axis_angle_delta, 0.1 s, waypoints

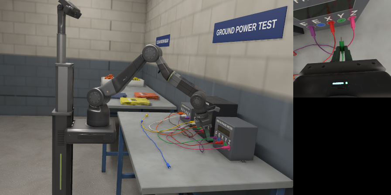R 661 -331 942, 34 -3 -94, -9 -100 0, 14. Base. Camera 84 -1546 1370, 18 97 -17, 98 -17 7

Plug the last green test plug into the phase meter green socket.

position: 4.2 -1.5 -2.0; rotation: -0.06 -0.14 0.99 3.5; gripper: 0.0
base: 0.0 0.0 0.0
